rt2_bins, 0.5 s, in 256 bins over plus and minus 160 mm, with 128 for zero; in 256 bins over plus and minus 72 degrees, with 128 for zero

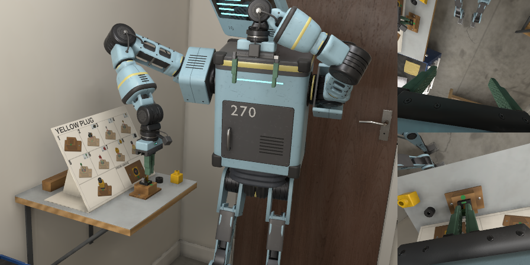R 282 -340 89, -1 0 -100, 99 -15 -1, 9. L 365 27 463, 0 0 -100, 0 100 0, 110. Base. Camera 1828 285 714, -92 -27 -27, -29 96 5

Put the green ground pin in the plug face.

0 128 128 107 128 128 128 255 128 128 128 128 128 128 0 128 128 128
